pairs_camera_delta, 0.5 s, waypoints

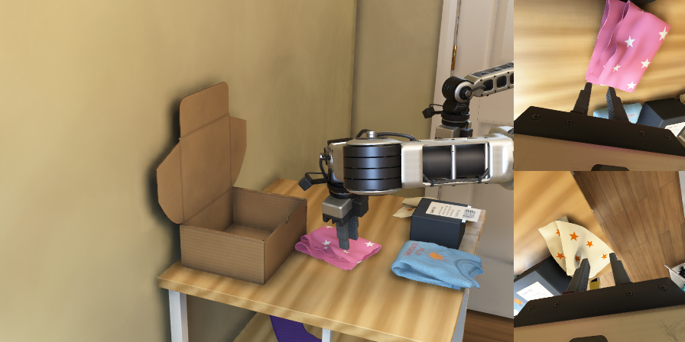R 503 -7 1613, 0 94 34, 67 -26 70, 36. L 197 145 1322, 14 86 49, 60 -47 65, 28. Base. Camera 652, 0 -94 -34

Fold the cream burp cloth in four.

R: position x=+22 y=+24 z=+9 rotation rx=-0.4 ry=+29.9 rz=+10.7 | L: position x=+80 y=-64 z=+122 rotation rx=-7.4 ry=-3.7 rz=+4.4 grip=+3 | base forward=+0 left=+0 turn_left=+0.0
